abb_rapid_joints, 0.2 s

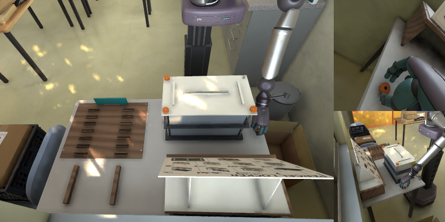R joints -70 100 -36 79 17 -6 67, 488 282 21, 0 0 -100, 100 -9 0, 33, tips 15 23 124, 24 71 125, 6 70 125, -10 40 66, -22 39 60. Torso joints 926. Base. Camera 999 -123 917, -57 -6 -82, -3 100 -6
MoveAbsJ [-70.2,100.0,-35.8,78.6,16.8,-5.8,67.0], vmax, fine, tool0;
g_MoveTo 32.5;
Set_thumb [14.5,22.9,124.2];
Set_index [24.1,70.6,125.2];
Set_middle [6.2,70.3,125.1];
Set_ring [-10.1,40.4,65.8];
Set_little [-21.6,38.9,59.7];
Set_torso [925.7];
Set_base [0.0,0.0,0.0];

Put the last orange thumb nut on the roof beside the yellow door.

MoveAbsJ [-70.3,102.1,-36.3,76.7,17.8,-5.4,67.4], vmax, fine, tool0;
Set_thumb [14.5,23.0,124.3];
Set_index [24.2,70.6,125.2];
Set_ring [-10.2,40.4,65.4];
Set_little [-21.3,38.9,59.8];
Set_base [0.1,0.1,0.0];
